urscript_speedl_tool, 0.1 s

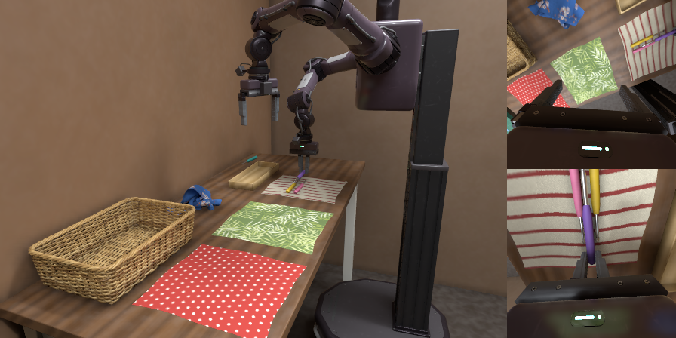R 196 444 1450, 0 100 0, -92 0 40, 14. L 15 177 1132, 0 100 0, 81 0 59, 110. Base. Camera 489, -1 29 96, 100 3 0

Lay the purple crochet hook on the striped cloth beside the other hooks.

speedl(in_tool([0.001, 0.000, 0.019, 0.00, 0.00, 0.00]), a=5) # right
rq_move(230) # right
speedl(in_tool([0.000, 0.000, 0.000, 0.00, 0.00, 0.00]), a=5) # left
rq_move(0) # left
set_base([0.000, 0.000, 0.00])
